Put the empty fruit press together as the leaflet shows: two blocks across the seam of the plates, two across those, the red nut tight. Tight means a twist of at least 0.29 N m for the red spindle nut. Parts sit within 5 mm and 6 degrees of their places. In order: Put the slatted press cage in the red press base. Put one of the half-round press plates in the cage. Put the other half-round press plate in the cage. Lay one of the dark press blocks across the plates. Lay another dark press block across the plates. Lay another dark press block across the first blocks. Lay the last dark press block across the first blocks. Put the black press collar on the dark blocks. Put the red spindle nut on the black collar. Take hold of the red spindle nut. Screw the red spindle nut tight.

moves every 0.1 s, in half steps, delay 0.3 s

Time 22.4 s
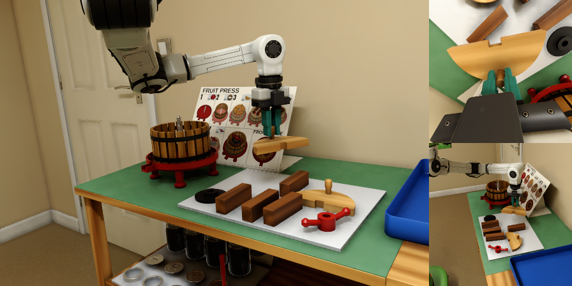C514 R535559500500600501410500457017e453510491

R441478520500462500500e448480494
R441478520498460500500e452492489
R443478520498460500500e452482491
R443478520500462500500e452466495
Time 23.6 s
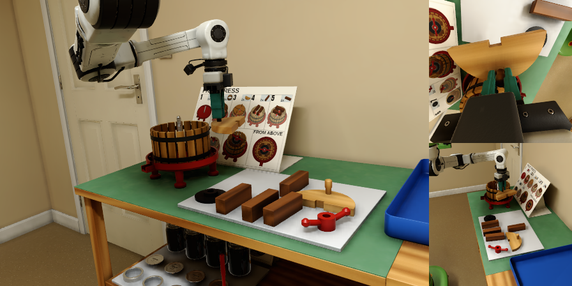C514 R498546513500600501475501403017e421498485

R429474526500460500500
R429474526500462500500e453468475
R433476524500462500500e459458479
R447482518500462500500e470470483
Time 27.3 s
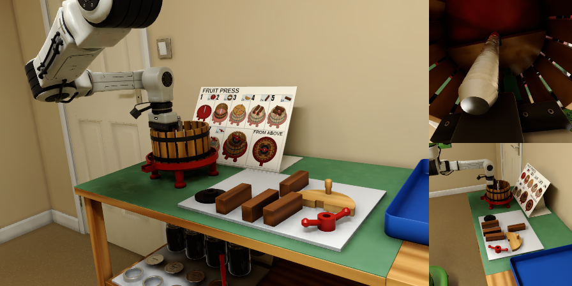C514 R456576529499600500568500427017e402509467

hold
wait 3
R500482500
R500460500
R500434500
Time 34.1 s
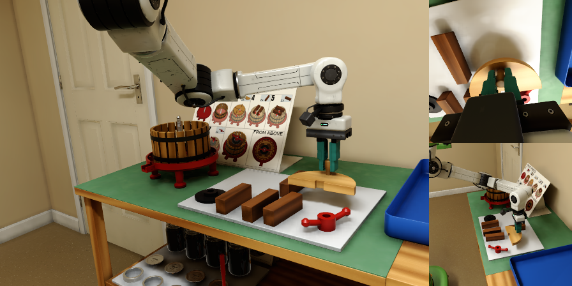C514 R565576464500600500579500438017e485520484

R475484523
R461474541500502500500
R448468552e441480522
R436464562500504500500e429474524
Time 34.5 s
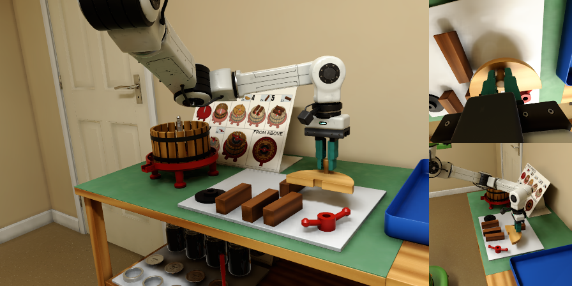C514 R564575465500600500579500438017e484520484

R430462566
R430458570500504502500
R430458570500504502500
R430460570500504500500e430470510
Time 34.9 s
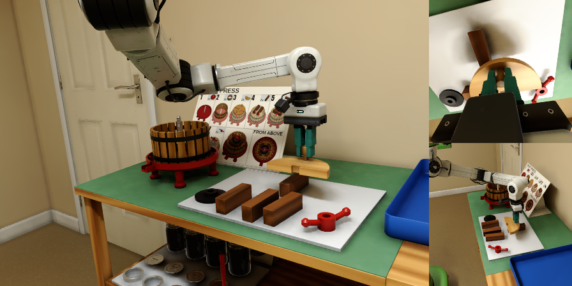C514 R552568477501600500577499436017e472516488

R430460568500504500500e430468508
R430458570500504500500e434466506
R430458568
R430458568500502502500
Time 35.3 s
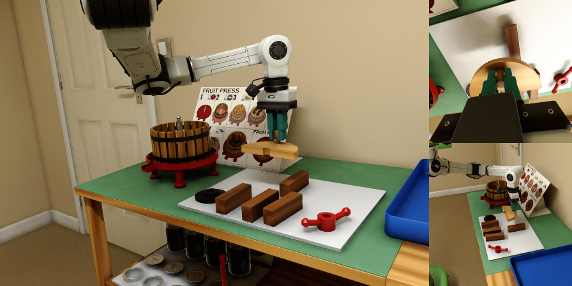C514 R537560492501600500575500434017e456511491

R430460570500504502500
R430460570500504500500
R430460570500504500500e448468494
R430460570e456462497
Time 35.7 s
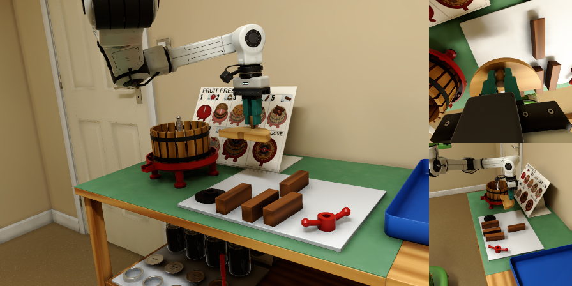C514 R522551507500600500574500432017e443505491

R430462570500504500500e460466495
R428464570e466468495
R428466572500504502500e470468495
R428476572500504502500e476474495
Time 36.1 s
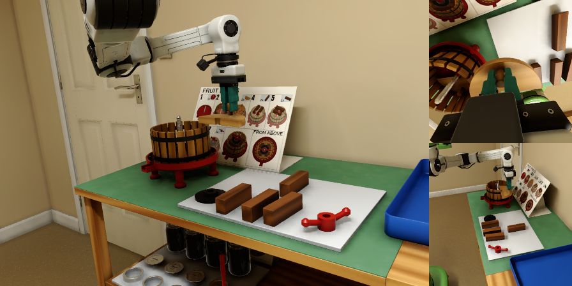C514 R507543522501600500572499430017e432498490

R428486572500504500500e480480495
R430494568502504500500e482482495
R438498560
R453500545
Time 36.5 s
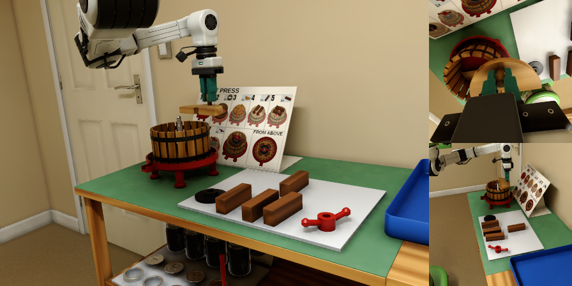C514 R491537537500600499569499428017e426492489

R469502531500502500500
R486500516
hold
hold
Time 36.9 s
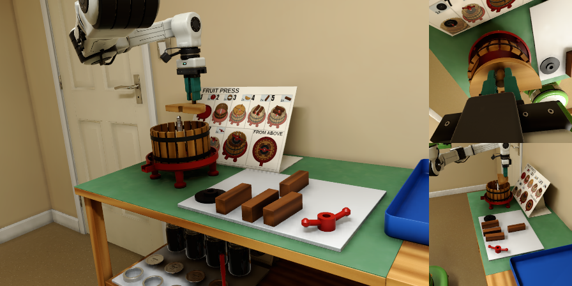C514 R479537548500600499568499427017e423489488

hold
R500512498
R500528498
R500540498
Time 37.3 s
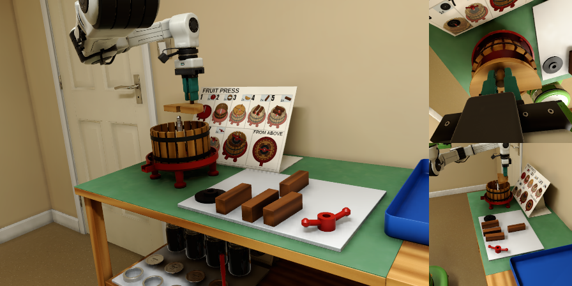C514 R478537550500600500567499426017e424489488

R500544500
R500548500
R500552500e504524496
R500560498e504524496
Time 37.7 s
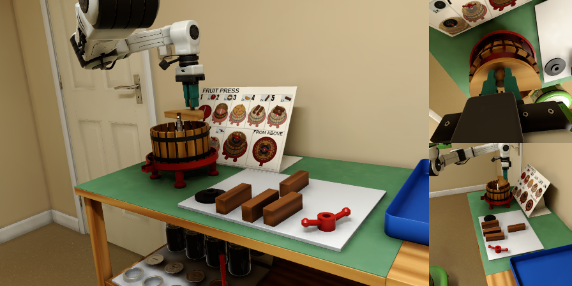C514 R478544549500600499567499426017e424492488

R500570498e506532494
R500576500e508536492
R500574500e510536492
R500564500e510530494
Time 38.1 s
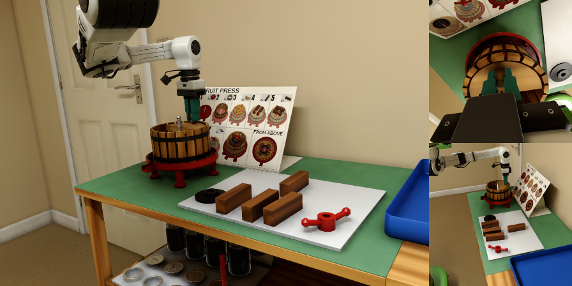C514 R478556549500600499568499426017e424497487

R500554500
R500536498
R500520498
R500508500
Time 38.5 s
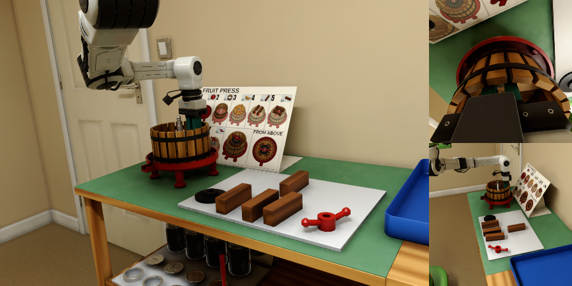C514 R478571550500600499567499426017e427505485

hold
hold
R500500500500500500510
hold
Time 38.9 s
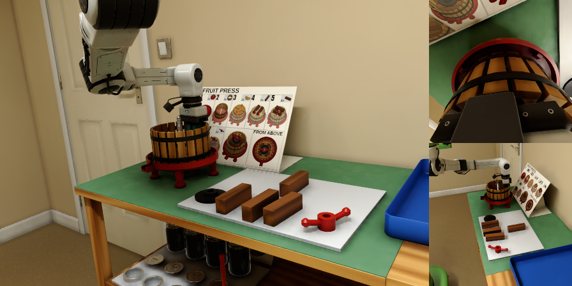C514 R478576550500600500568500426017e428508485

hold
hold
hold
hold
R500482498
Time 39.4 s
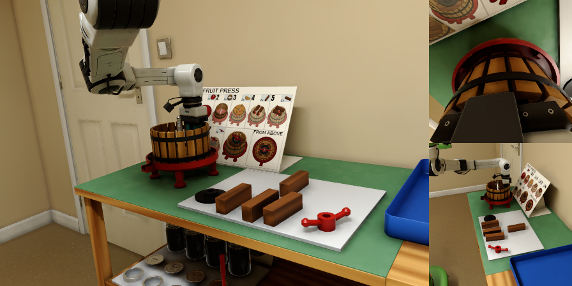C514 R478576550500600500568500426027e428508485

R500462500
R498436502
R498418500
R500402498e486450510
R506400494500500500521e490446512
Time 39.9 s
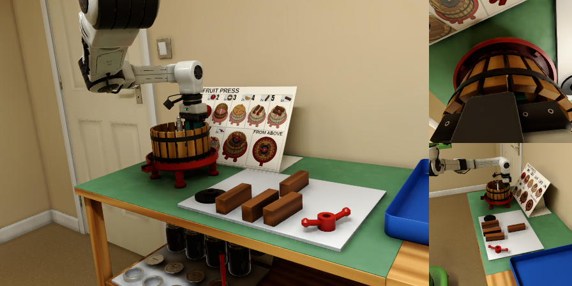C514 R478573549500600500567500426027e427506485

R529422477498498500500e500464510
R555454456498496502500e512482510
R574490442496496504500
R578516438496496504500
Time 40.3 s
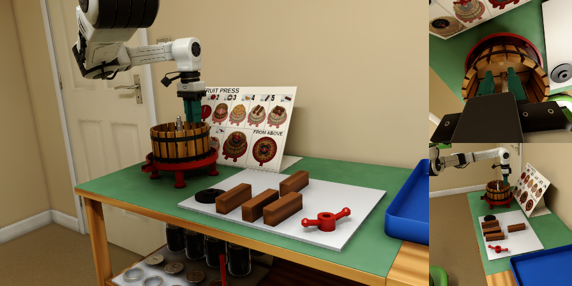C514 R479553549500600500568500426027e424497487

R580532436496494502500
R578536436498494502500
R578538436498496504500e542526507
R578542438496496504500e548524507
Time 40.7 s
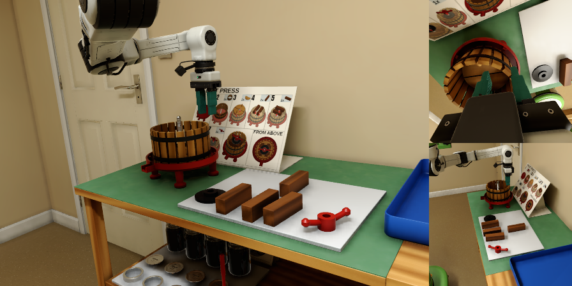C514 R493549538498600498570500428042e429497489

R576542438496496502500e550526505
R576544438498496502500
R576544438498496502500
R576544440496494502500
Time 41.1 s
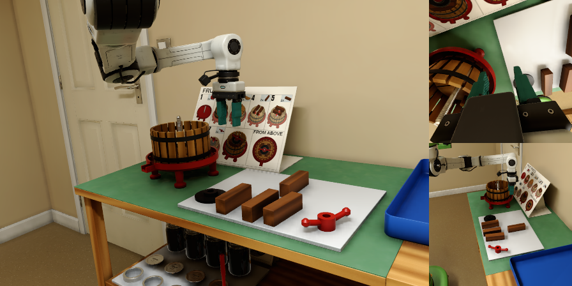C514 R509557525496600496572500431048e438503491

R574544440496494502500
R574544440498496502500e564524496
R576544438498496502500e566522494
R576542440498496502500e570522490
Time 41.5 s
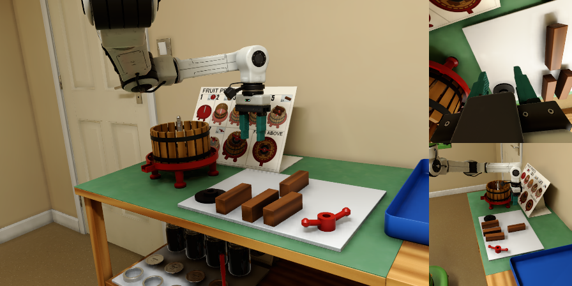C514 R526567512494600494575500434048e450510491

R570542442498496502500e566524486
R562536450498496502500e558520486
R545526461e544514489
R531516475498498500500
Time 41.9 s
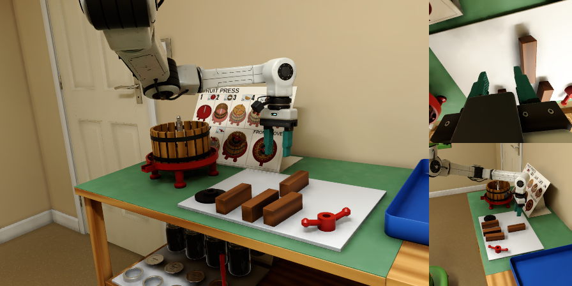C514 R542576499493599491577500436048e465515489

R514508488
hold
R500498500
hold
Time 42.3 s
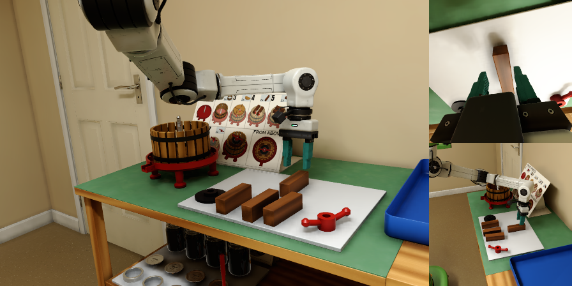C514 R552582491492599490578500438048e475518487

R500502500
R500516500
R500532500
R500538498
R500536500
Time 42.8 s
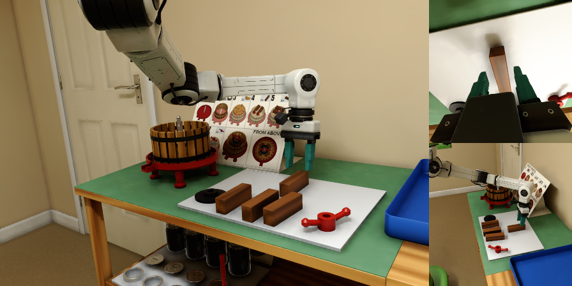C514 R553583490492599490579500438048e476518487

R500522500
hold
hold
R500498500500500500460
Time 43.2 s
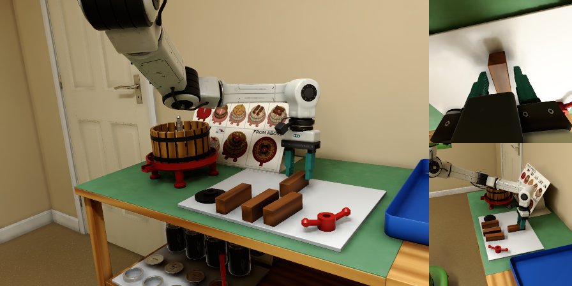C514 R553590490492599490579500438048e476522485

R500498500500500500460
R500498500500500500460
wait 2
R500500500500500500460
R500500500500500500465
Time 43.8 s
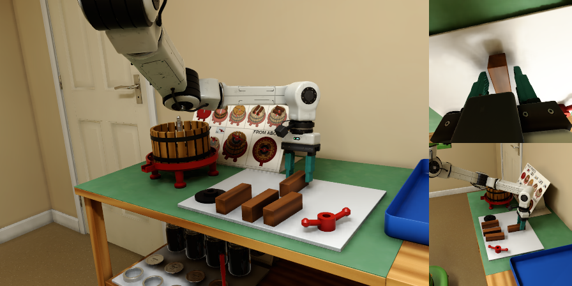C514 R553591490492599489578500438048e476522484

hold
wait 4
R500480500
R500460500
R500450500
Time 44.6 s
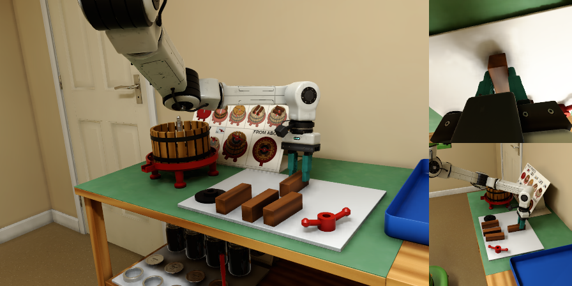C514 R553591490492599489578500438029e476522484

R500454498e498478512
R500470500e498482510
hold
hold
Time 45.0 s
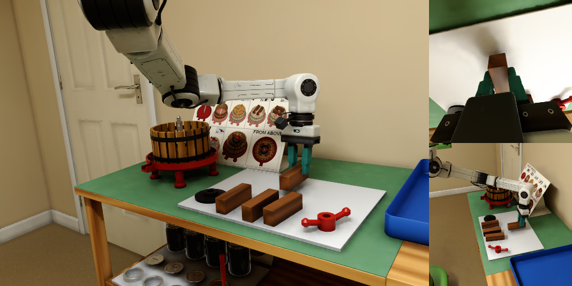C514 R553586491492599490579500438029e476520486

hold
R488490508
R471482519500502500500
R451468535
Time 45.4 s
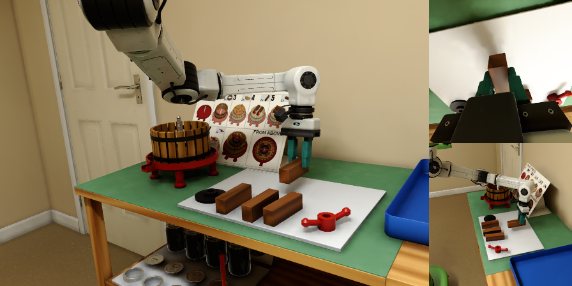C514 R553581490492599490578500438029e476518487

R435458544500504500500
R424450552e431472516
R418448556500504500500e430466514
R418448558500504502500e432466510
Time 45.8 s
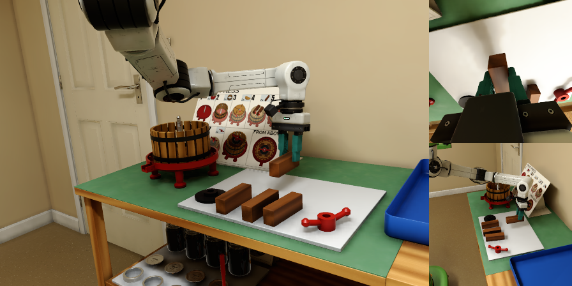C514 R545576496492599490578500437029e470516488

R418448556498504502500e436470506
R418448556498504500500e436468504
R416446558500504500500e438464502
R416448556500504502500e440448504
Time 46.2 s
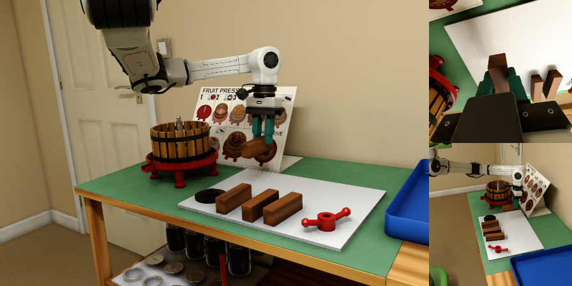C514 R530567506492599490576500435029e455510491

R418448556500504502500e442438504
R418448558500504500500e446446500
R416450558500504500500e450458495
R414454557500504500500e456464493
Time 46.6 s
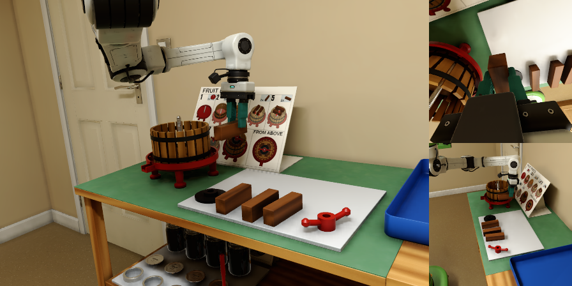C514 R510555519491599490574500432029e441502492

R414456559500504500500e462466493
R414462559500504502500e468470493
R412468559500504502500e472472493
R416482558502506500500e476480493
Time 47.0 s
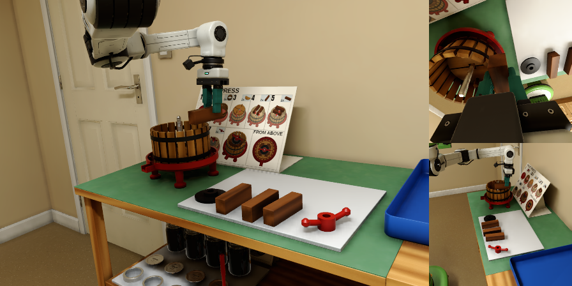C514 R492544532491599490572499430029e431492491

R422496554e482492493
R441502540500504502500e492498496
R461502527500502502500
R484500514
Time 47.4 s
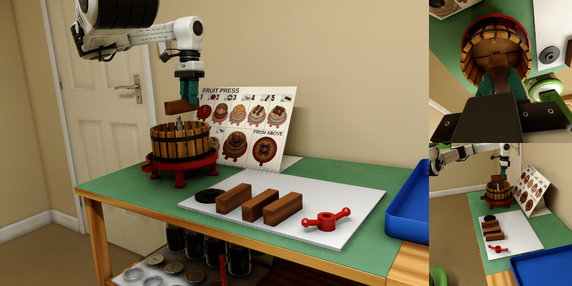C514 R474539544491599491569499428029e424486489

hold
R500498500
hold
R500500498
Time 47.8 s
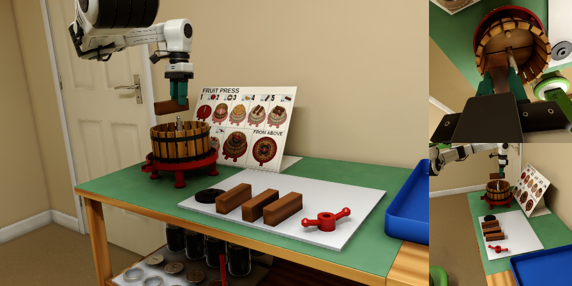C514 R467540549490599491568500427029e423486489

R502512498
R502528498
R502546500
R500560500
R500568500
